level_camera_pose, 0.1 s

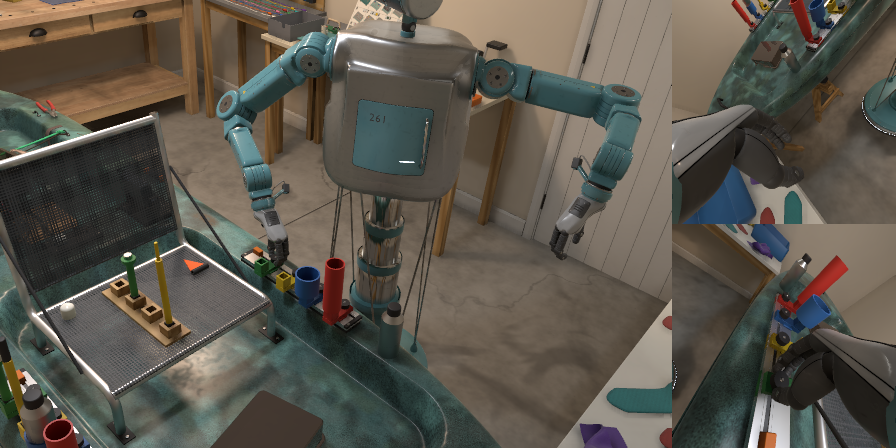R -94 1037 1375, 1 100 0, 45 0 -89, 18, tips 8 29 123, 24 60 125, 7 64 126. L 595 820 1191, 24 95 19, 75 -31 59, 40, tips 15 -19 124, 24 -74 125, 6 -74 126. Base. Camera 1066, 4 55 83, 100 -6 0
R477759594501600500545500411018t500500500i500500500m500500500 L649705548524595519575469559040t500500500i500500500m500500500 B500500500

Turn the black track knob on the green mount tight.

R476759594500600500545500411003t508513497i499495498m500492497 Lt500499500m500501500
